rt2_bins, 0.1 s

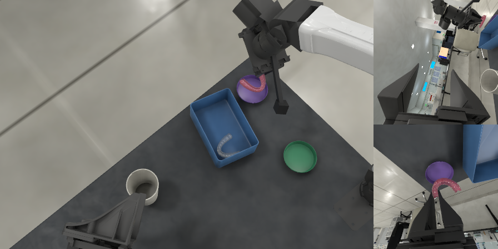R 415 -257 875, 30 -12 -95, 32 95 -2, 12. L 312 135 1037, 62 -76 20, 15 -14 -98, 75. Camera 155 159 1752, 28 -22 -93, -61 -79 0

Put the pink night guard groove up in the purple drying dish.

0 128 128 123 128 127 129 248 128 128 128 128 128 128 1
